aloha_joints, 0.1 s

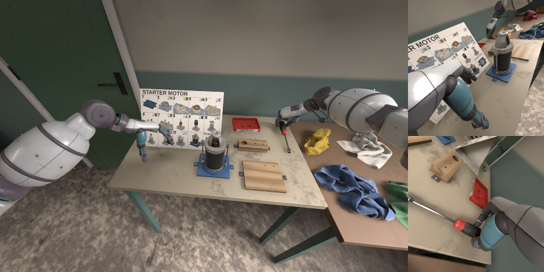R joints 105 39 -99 42 135 -55 -99, 951 -396 40, 30 -7 -95, 21 98 -1, 14, tips 16 34 153, 24 80 155, 9 56 79. L joints 49 56 -22 116 80 -71 5, 618 244 126, -18 -25 -95, -81 58 0, 111, tips 21 8 153, 34 -123 155, 9 -124 154. Torso joints 465. Base. Camera 206 7 609, 72 7 -69, 9 -100 0
[0.858, 0.981, -0.387, 2.017, 1.389, -1.231, 0.095, 0.93, 0.021, 0.008, 0.153, 0.034, -0.123, 0.155, 0.009, -0.124, 0.154, 1.827, 0.675, -1.720, 0.729, 2.351, -0.953, -1.724, 0.12, 0.016, 0.034, 0.153, 0.024, 0.080, 0.155, 0.009, 0.056, 0.079, 0.465, 0.000, 0.000, 0.000]

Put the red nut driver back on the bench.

[0.857, 0.981, -0.387, 2.017, 1.389, -1.231, 0.095, 0.93, 0.021, 0.007, 0.153, 0.033, -0.124, 0.155, 0.009, -0.124, 0.154, 1.809, 0.687, -1.707, 0.753, 2.342, -0.910, -1.742, 0.00, 0.018, 0.045, 0.151, 0.025, 0.070, 0.152, 0.009, 0.056, 0.079, 0.465, 0.000, 0.000, 0.000]
